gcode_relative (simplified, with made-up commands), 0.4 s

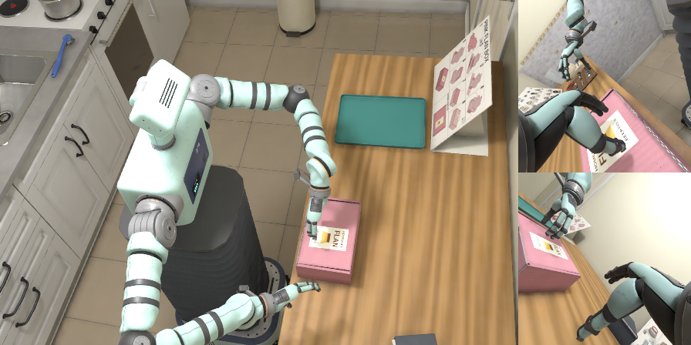R 414 -265 1011, 42 28 -86, 73 47 50, 81, tips 13 -10 103, 18 89 104, 4 89 105. L 412 -25 991, 0 0 -100, 2 100 0, 55, tips 13 -6 105, 18 -72 106, 4 -75 106. Base. Camera 601 -829 2454, -22 54 -81, 97 20 -13

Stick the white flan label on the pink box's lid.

T1 G91 G1 X-0.4 Y0.5 Z0.3
T2 G91 G1 X2.3 Y97.0 Z40.4 A-4.5 B0.2 C-1.4 S80.6
T2 M100 (thumb) -0.9 16.3 -1.7
T2 M100 (index) 0.1 -16.1 -1.9
T2 M100 (middle) 0.0 -16.1 -0.8
